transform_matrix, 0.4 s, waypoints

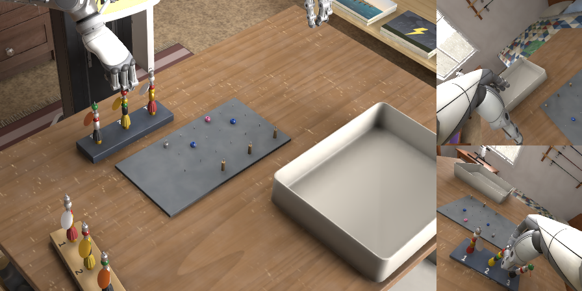R 530 -229 147, 2 7 -100, 99 14 3, 0, tips 18 38 123, 19 62 124, 7 47 73, -11 45 65. L 678 135 323, 0 0 -100, -100 0 0, 104, tips 9 10 133, 25 -112 135, 6 -113 135, -11 -113 131. Camera 1686 -809 1203, -58 43 -69, 56 83 5
right matrix: -0.137 0.990 0.017 0.530 0.988 0.135 0.071 -0.229 0.068 0.026 -0.997 0.147; gripper: 0.000; thumb: 0.018 0.038 0.123; index: 0.019 0.062 0.124; middle: 0.007 0.047 0.073; ring: -0.011 0.045 0.065
left matrix: 0.000 -1.000 -0.002 0.678 -1.000 0.000 0.001 0.135 -0.001 0.002 -1.000 0.323; gripper: 0.104; thumb: 0.009 0.010 0.133; index: 0.025 -0.112 0.135; middle: 0.006 -0.113 0.135; ring: -0.011 -0.113 0.131

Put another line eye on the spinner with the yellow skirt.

right matrix: -0.137 0.990 0.016 0.530 0.988 0.135 0.072 -0.229 0.069 0.026 -0.997 0.143; thumb: 0.018 0.042 0.122; index: 0.019 0.058 0.122
left matrix: 0.000 -1.000 -0.001 0.678 -1.000 0.000 0.001 0.135 -0.001 0.001 -1.000 0.323
